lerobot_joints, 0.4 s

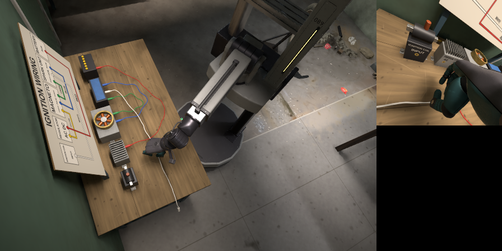R joints -5 78 23 -30 -62 70, 607 -31 894, -1 9 -100, 59 -80 -8, 2, tips 18 32 104, 19 63 105, 6 36 87, -8 32 78, -18 32 70. Torso joints 698. Base. Camera 847 199 2019, -39 -18 -91, -66 74 14
{"j1.pos": -5.1, "j2.pos": 78.2, "j3.pos": 22.6, "j4.pos": -30.3, "j5.pos": -62.0, "j6.pos": 70.0, "grip.pos": 3, "thumb_x.pos": 17.9, "thumb_y.pos": 32.3, "thumb_z.pos": 103.8, "index_x.pos": 18.5, "index_y.pos": 63.4, "index_z.pos": 104.6, "middle_x.pos": 6.1, "middle_y.pos": 36.2, "middle_z.pos": 86.7, "ring_x.pos": -8.5, "ring_y.pos": 31.8, "ring_z.pos": 78.1, "little_x.pos": -18.3, "little_y.pos": 32.4, "little_z.pos": 70.4, "t1.pos": 698.3, "forward.pos": 0.0, "left.pos": 0.0, "turn_left.pos": 0.0}

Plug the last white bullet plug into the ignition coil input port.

{"j1.pos": -13.5, "j2.pos": 78.2, "j3.pos": 42.3, "j4.pos": -28.5, "j5.pos": -57.2, "j6.pos": 63.9, "grip.pos": 3, "thumb_x.pos": 17.9, "thumb_y.pos": 32.3, "thumb_z.pos": 103.8, "index_x.pos": 18.3, "index_y.pos": 63.1, "index_z.pos": 104.6, "middle_x.pos": 6.1, "middle_y.pos": 36.3, "middle_z.pos": 86.9, "ring_x.pos": -8.5, "ring_y.pos": 31.7, "ring_z.pos": 77.6, "little_x.pos": -18.0, "little_y.pos": 32.8, "little_z.pos": 71.1, "t1.pos": 698.3, "forward.pos": 0.1, "left.pos": 0.0, "turn_left.pos": 0.0}
